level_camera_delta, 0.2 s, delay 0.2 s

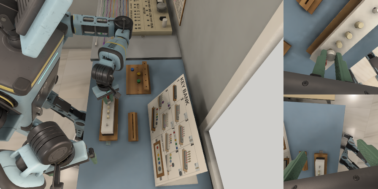R -191 616 143, 0 100 -1, -94 0 -33, 110. L -149 815 512, 0 100 -1, -84 0 -54, 19. Base. Camera 920, 2 83 56, 100 -2 0

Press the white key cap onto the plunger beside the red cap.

R500500500 L500505500500500500481 B500500500
